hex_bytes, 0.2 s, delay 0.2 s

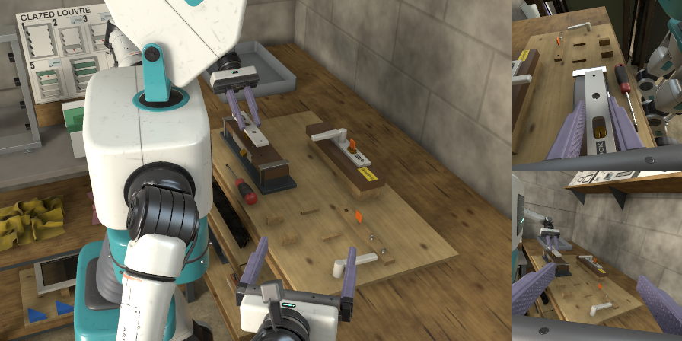R 83 621 700, 24 7 97, 97 -5 -23, 128. L -13 800 1428, 31 57 -76, -93 0 -38, 35. Base. Camera 933, 0 56 83, 100 0 0

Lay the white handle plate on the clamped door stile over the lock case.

8008008008008008000007CA801825800800800FF8800800800
